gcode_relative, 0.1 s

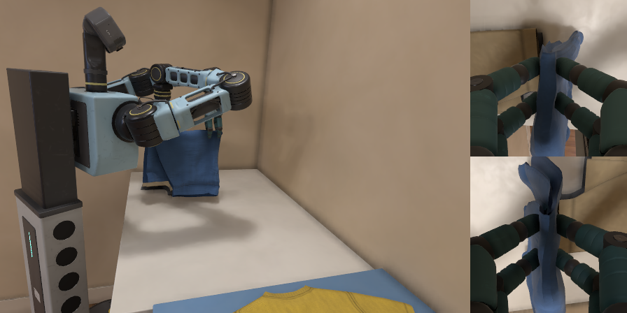R 274 -35 281, 7 11 -99, 56 82 13, 4, tips 19 -12 129, 19 9 128, -19 9 128, -19 -12 129. L 436 -149 283, 17 5 -98, -59 -80 -14, 7, tips 18 12 129, 19 -11 129, -19 -11 129, -19 10 129. Base. Camera -380 -898 492, 76 59 -26, 63 -78 7

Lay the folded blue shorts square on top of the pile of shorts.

T1 G91 G1 X2.8 Y4.1 Z-0.3 A0.4 B0.0 C0.0 S0.0
T2 G91 G1 X3.2 Y4.4 Z0.1 A0.3 B-0.3 C0.0 S0.0
